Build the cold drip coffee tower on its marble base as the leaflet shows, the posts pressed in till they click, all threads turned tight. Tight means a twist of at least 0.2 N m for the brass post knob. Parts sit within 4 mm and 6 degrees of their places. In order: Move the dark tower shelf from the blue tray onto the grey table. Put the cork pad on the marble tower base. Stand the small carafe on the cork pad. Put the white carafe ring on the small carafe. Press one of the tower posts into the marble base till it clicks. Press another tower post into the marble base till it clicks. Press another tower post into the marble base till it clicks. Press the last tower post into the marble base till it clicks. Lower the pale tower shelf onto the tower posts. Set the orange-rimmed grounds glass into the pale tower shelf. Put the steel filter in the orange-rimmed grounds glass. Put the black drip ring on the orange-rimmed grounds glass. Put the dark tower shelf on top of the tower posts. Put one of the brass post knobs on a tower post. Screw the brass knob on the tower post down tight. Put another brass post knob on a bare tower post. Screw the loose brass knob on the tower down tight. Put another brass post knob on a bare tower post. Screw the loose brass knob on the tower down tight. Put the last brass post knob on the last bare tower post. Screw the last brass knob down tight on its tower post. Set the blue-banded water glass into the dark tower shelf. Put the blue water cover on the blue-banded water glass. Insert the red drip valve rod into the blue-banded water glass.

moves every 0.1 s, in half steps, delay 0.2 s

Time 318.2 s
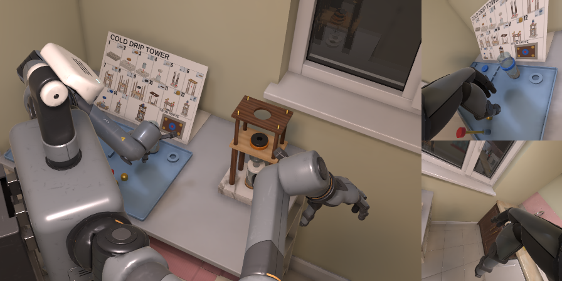C547 R566748428500600500591500541096t517487622i529606623m506607625r482607621e510706331 L445857562500600501551501414026t517475624i525432625m506432625r487460567e387756544

L457556506500486500500
L470540505500490500500
L481524503500494500500
L491510501
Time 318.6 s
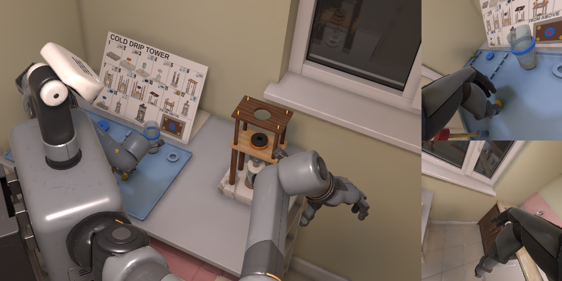C547 R566748428500600500591500541096t517487622i529606623m506607625r482607621e510706331 L434872564499600500562501421026t517475624i525432625m506432625r487460567e385763540

L496502498500498500500
hold
hold
L501510498
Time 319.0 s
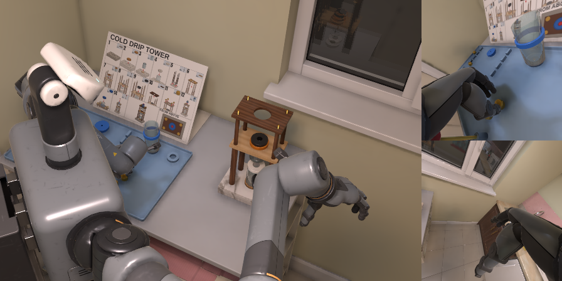C547 R566748428500600500591500541096t517487622i529606623m506607625r482607621e510706331 L432874564500600500564501423026t517475624i525432625m506432625r487460567e385763539

L500522496500502500500
L500530494
L500530496
L501524498e512514498
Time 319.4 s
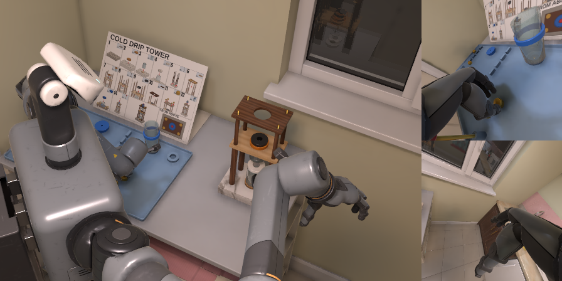C547 R566748428500600500591500541096t517487622i529606623m506607625r482607621e510706331 L432877564499600500563501423026t517475624i525432625m506432625r487460567e386766538

L500514500
L500506500
hold
L500500500
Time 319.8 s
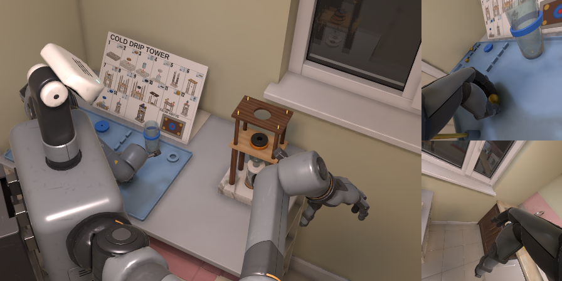C547 R566748428500600500591500541096t517487622i529606623m506607625r482607621e510707332 L432881563499600500563501422026t517475624i525432625m506432625r487460567e388769537

hold
Lt500496500i500505500m500503500
Lt500494500i499507500m500505500
Li499507500m500505500
Lt500497500i500503499m500505500
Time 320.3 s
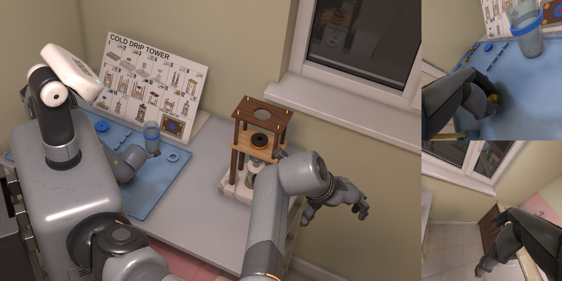C547 R566748428500600500591500541096t517487622i529606623m506607625r482607621e510707331 L432882563500600500563501422023t517473624i525434625m506433625r487460567e388769537

Lt500497499i500504498m500501499
Lt501492498i500506498m500502499r500500499
Lt501488496i499508498m500504498r500500497
Lt501490498i499506499m500503499
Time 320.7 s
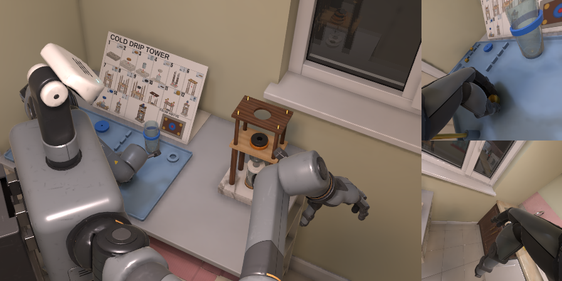C547 R566748428500600500591500541096t517487622i529606623m506607625r482607621e510707331 L432881563500600500563501422018t517472624i525437625m506436625r487460567e388769537

Lt501491498m500504499r500500497
L502494501t501491498i499507498r500500497
L504486500500502500500r500500497
L511470500500506500500
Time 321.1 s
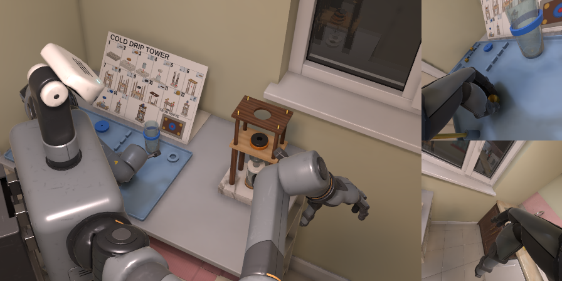C547 R566748428500600500591500541096t517487622i529606623m506607625r482607621e510707331 L432882563500600500563501422017t517470624i525437625m506437625r487460563e388769537

L520452499500508500500r500500497
L533434498500514500500t501490497m500504498
L545420497500520500500t502489497r500499497
L551412497500522500500t502488497i499508498m500505498e504446528
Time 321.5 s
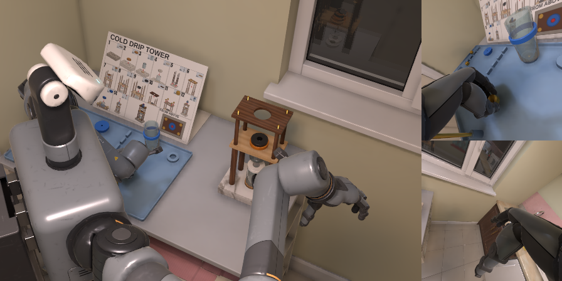C547 R566748428500600500591500541096t517487622i529606623m506607625r482607621e510707332 L436874563500600500559500419016t516470624i525438625m506437625r487460560e386763540

L553410498500522500500
L555410499499524502500r500499499
L555410497499524502500
L555410497500524500500
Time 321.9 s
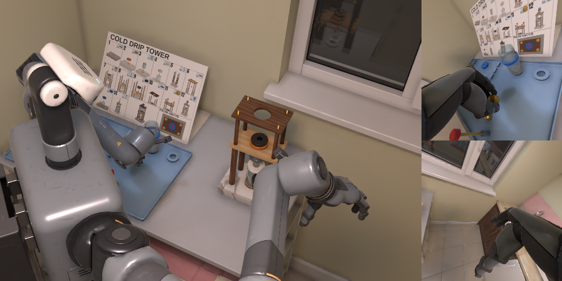C547 R566748428500600500591500541096t517487622i529606623m506607625r482607621e510706331 L449852562499600500543501410016t517470624i525438625m506437624r487459558e387752546

L555410497500524500500
L558414496500524500500e515456515
L562416495500524500500e520460515
L568422498500524500500
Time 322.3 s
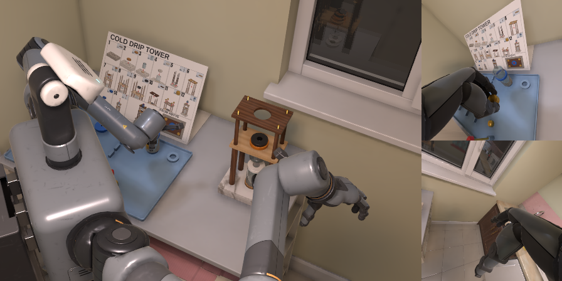C547 R566748428500600500591500541096t517487622i529606623m506607625r482607621e510706332 L459834562499600501528501404016t517470624i525438625m506437624r487458557e389742549

L574426498500524500500
L580430496498524499500
L580432494498524499500
L582434495500524500500
